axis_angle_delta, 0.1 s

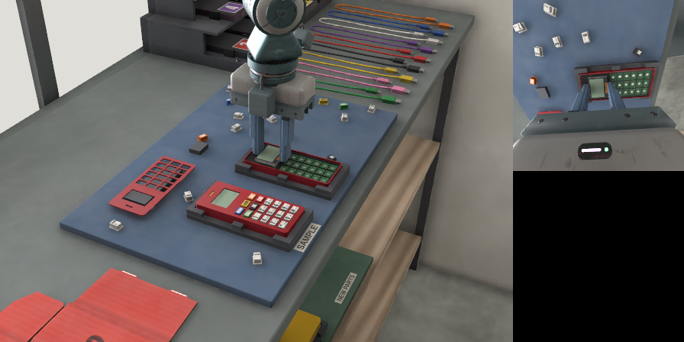R 585 67 45, 0 0 -100, -100 8 0, 33. Camera 302 816 556, 31 -76 -57, -92 -38 0

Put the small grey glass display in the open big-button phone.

position: 0.0 0.0 0.0; gripper: 4.8
